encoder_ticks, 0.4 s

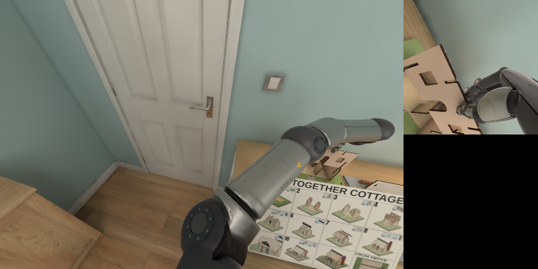R joints 55 129 -16 40 74 -58 -83, -367 -625 203, -24 0 -97, 9 -100 -3, 0, tips 12 33 105, 20 46 105, 4 44 106, -9 36 47. Torso joints 748. Base. Head -75 40. Camera 70 -86 631, 21 -74 -64, -96 -27 0
2673,3520,1864,2505,2889,1383,1109,0,12,33,105,20,46,105,4,44,106,-9,36,47,748,0,0,2048,1200,2503

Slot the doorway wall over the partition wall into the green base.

2665,3516,1869,2518,2895,1389,1099,0,12,50,98,18,38,102,4,33,99,-9,35,47,748,0,0,2048,1201,2503
